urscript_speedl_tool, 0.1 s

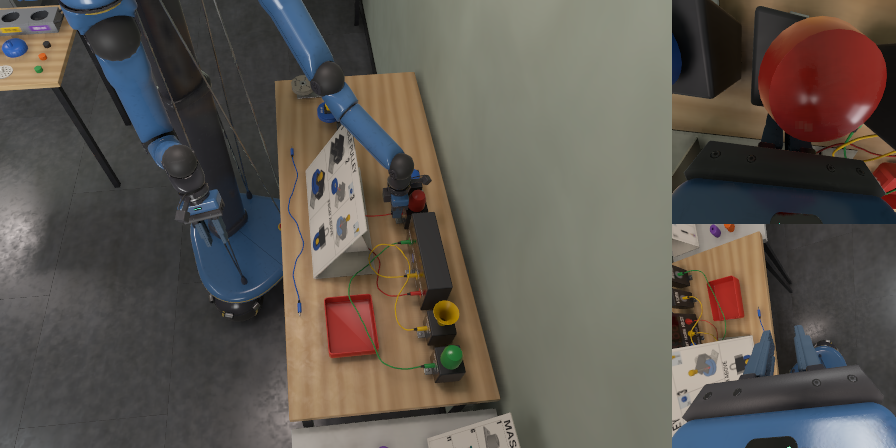R -300 1066 630, 23 90 -37, -97 19 -15, 30. L 192 1326 880, 4 100 -3, 9 -4 -100, 10. Base. Camera 1379, 0 85 53, 100 0 0

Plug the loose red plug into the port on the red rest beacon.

speedl(in_tool([0.000, 0.000, 0.000, 0.00, 0.00, 0.00]), a=5) # right
rq_move(172) # right
speedl(in_tool([0.017, -0.001, 0.002, 0.00, 0.00, 0.00]), a=5) # left
rq_move(255) # left
set_base([0.000, 0.000, 0.00])
